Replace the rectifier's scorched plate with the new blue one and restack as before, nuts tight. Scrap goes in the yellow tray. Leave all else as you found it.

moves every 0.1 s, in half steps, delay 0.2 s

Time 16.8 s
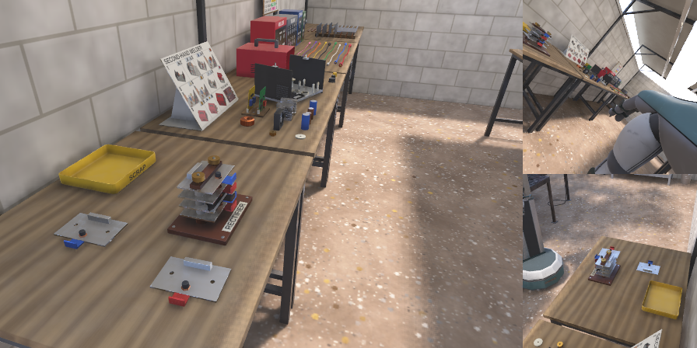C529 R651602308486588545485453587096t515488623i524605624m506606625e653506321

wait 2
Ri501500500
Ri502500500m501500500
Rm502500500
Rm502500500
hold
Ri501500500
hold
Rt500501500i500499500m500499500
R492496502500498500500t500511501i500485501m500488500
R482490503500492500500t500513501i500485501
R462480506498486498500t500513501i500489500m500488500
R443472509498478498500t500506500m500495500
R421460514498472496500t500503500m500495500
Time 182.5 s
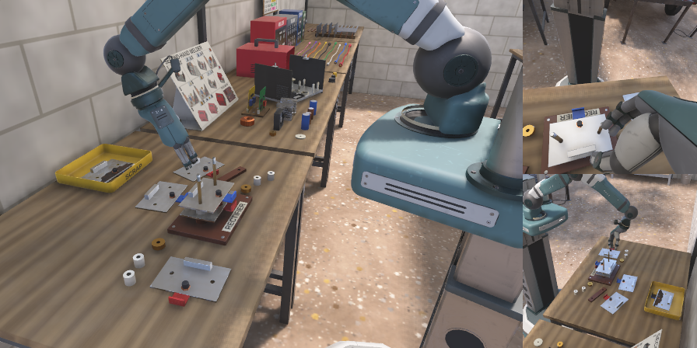C529 R459589434509585551548541423035t515522624i523572625m507572625e509485417

R489502477517548527500
R487506475515548527500
R487508469511548527500
R486514465507546524500
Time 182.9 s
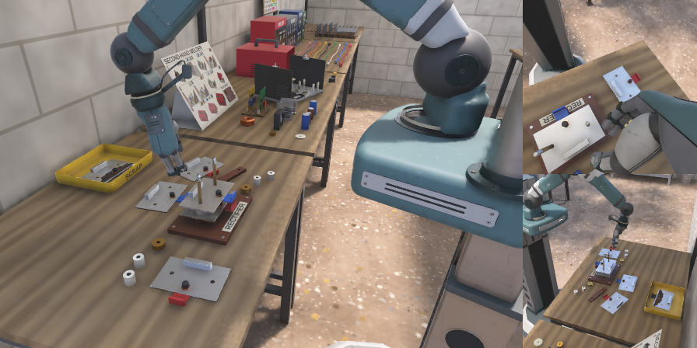C529 R457590429513580558512557419035t515522624i523572625m507572625e512479414

R484518461505542526500
R482524457503540526500
R480528453499538524500
R480530451497538524500
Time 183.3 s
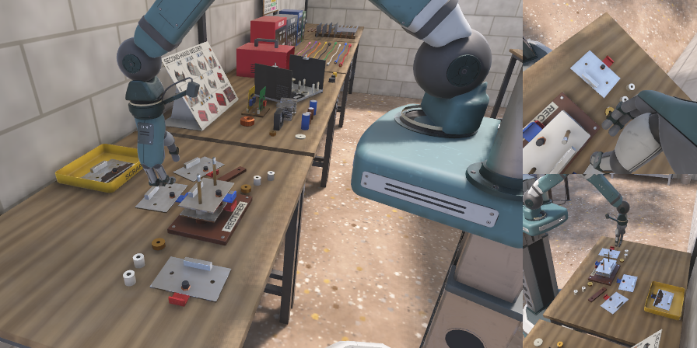C529 R454593422517580557475560424035t515522624i523572625m507572625e515476411

R480530451495538524500
R480528451493538524500
R480528449491538524500
R480530449487538523500
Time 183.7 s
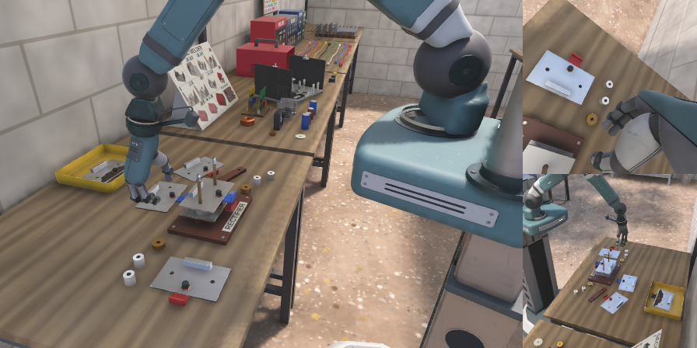C529 R449599412519584550446552434035t515522624i523572625m507572625e514476407

R480528451485536523500
R482528451483536523500
R482528451481536523500
R482530451479536523500
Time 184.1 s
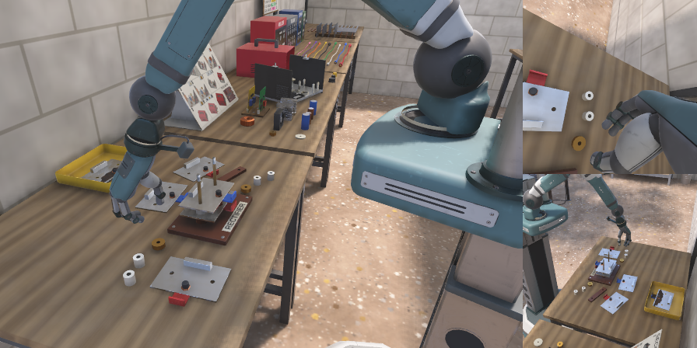C529 R445605401516591537422535448035t515522624i523572625m507572625e513478403

R482530451477534523500
R484530453475534523500
R484528455475532521500
R486536463477526517500
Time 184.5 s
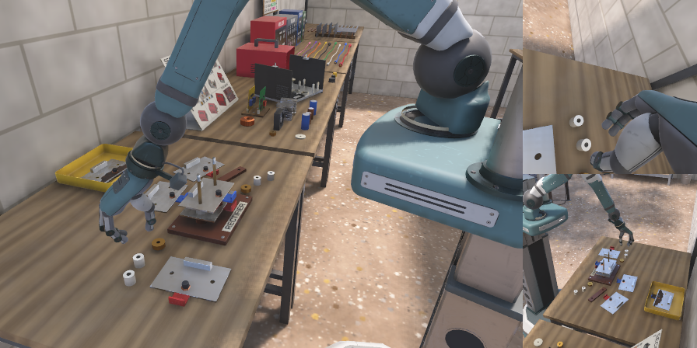C529 R441612391508598520407515466035t515522624i523572625m507572625e511482399

R491548474483518511500
R495550484490510508500
R498542492
R500528498
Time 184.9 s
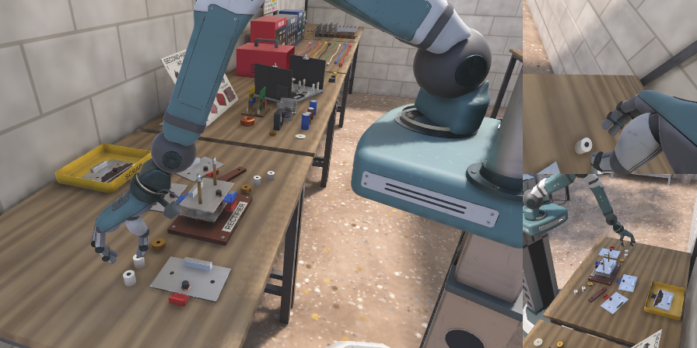C529 R438620384500600505402501481035t515522624i523572625m507572625e507488396

R502514500
hold
hold
R502512500
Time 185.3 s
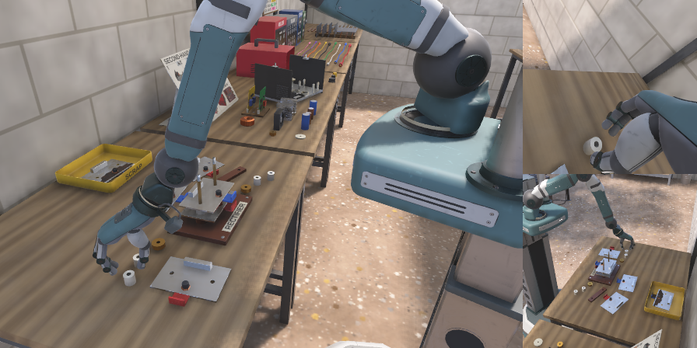C529 R438625383499600504402500482035t515522624i523572625m507572625e504493395

R502524500
R502530500
R500526500
R500516500
hold
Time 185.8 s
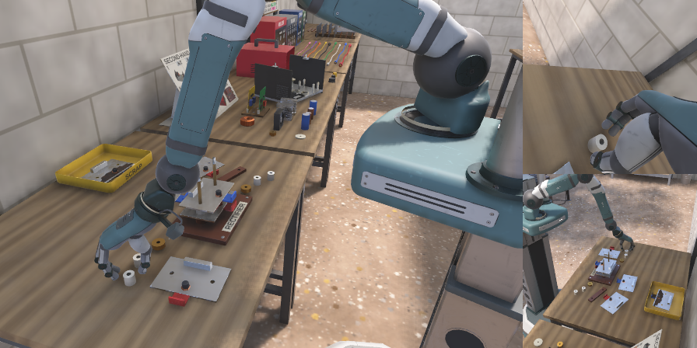C529 R438629383499600504402500482035t515522624i523572625m507572625e503496395

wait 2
Rt500504501i500497501m500495500
hold
Rt500505500i500496500m500495500
Rt500506500i500494500m500495500
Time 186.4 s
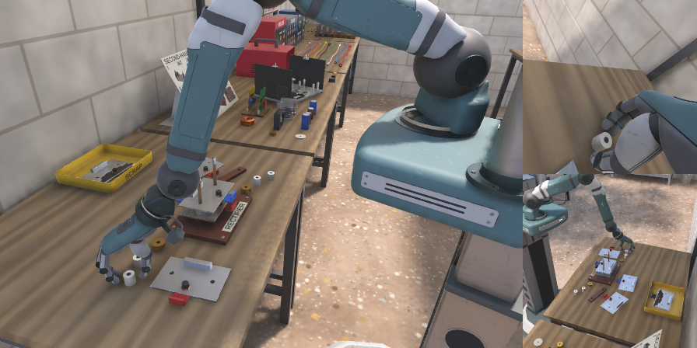C529 R438631383499600504402500482034t515523624i523572625m507571625e502498395

Rt500506500i500494500m500495500
Rt500505500i500495500m500494500
Rt500506500i500494500m500494500
Rt500501500i500494500m500494500
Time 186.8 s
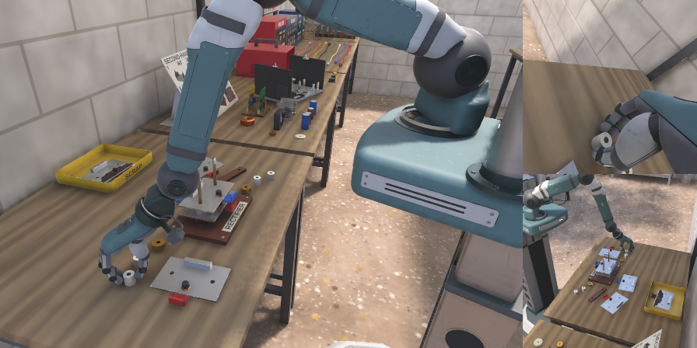C529 R438631383499600504402500482020t515529625i523565626m507564626e502498395

Rt500504499i500498499m500498499
Rt501511496i500497498m500497497
Rt502518494i499495497m499495496
Rt501518494i499493498m499493497
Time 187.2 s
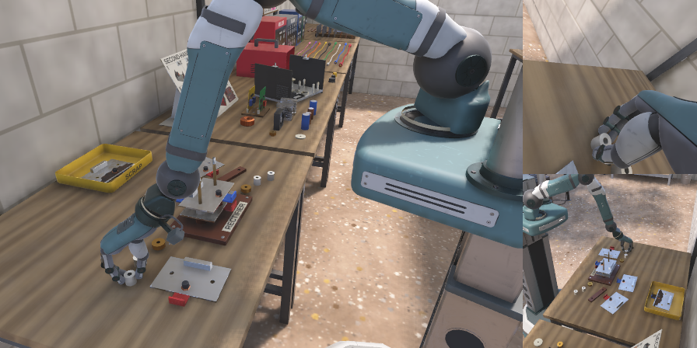C529 R438631383499600504402500482016t515530625i524561626m507560626e502498395

R500492500t501516495i498491497
R500478500t500510497i499493498m500494498
R504460506
R509442514500502498500
